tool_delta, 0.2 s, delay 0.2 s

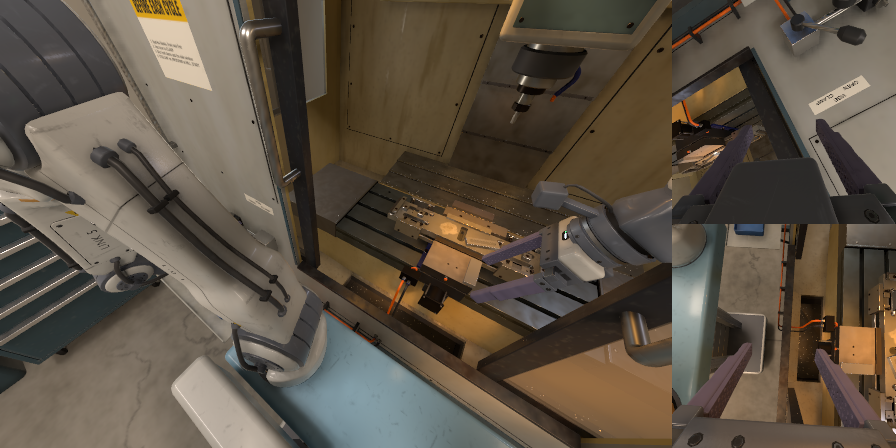R 254 335 197, -35 91 21, 59 4 81, 80. L -228 435 363, 42 58 70, -64 -36 68, 80. Camera 603, 0 72 69, 100 0 0

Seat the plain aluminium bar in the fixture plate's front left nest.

R500500500 L465488506514496512466
